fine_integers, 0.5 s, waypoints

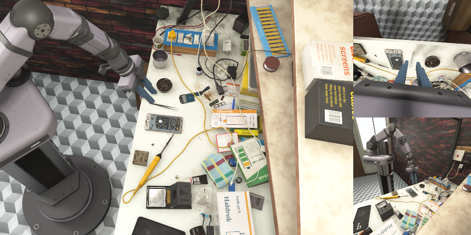R 134 508 65, 37 31 -87, -64 77 0, 27. Camera 664 167 1165, -33 29 -90, 61 79 4
13432,50818,6488,-9033,24954,2351,2740

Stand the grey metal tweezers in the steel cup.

14781,51902,1838,-8922,24988,2322,2769
